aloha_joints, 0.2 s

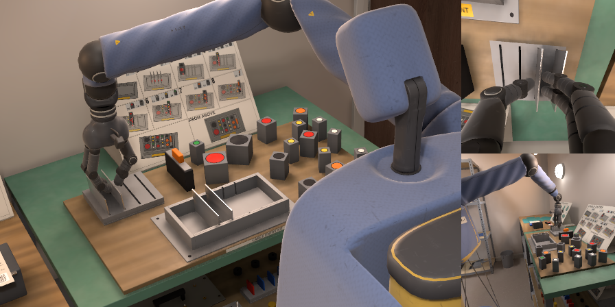R joints 114 -10 -122 66 -62 36 75, 855 251 961, 0 5 -100, -7 100 5, 12, tips 0 -18 176, 15 17 178, -15 17 178. Torso joints 617. Camera -682 598 1972, 78 -34 -53, -44 -90 -7
[1.987, -0.175, -2.124, 1.156, -1.085, 0.624, 1.312, 0.08, 0.000, -0.018, 0.176, 0.015, 0.017, 0.178, -0.015, 0.017, 0.178, 0.617]

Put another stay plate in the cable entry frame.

[1.987, -0.175, -2.124, 1.157, -1.085, 0.624, 1.313, 0.06, 0.000, -0.016, 0.176, 0.015, 0.014, 0.178, -0.015, 0.015, 0.178, 0.617]
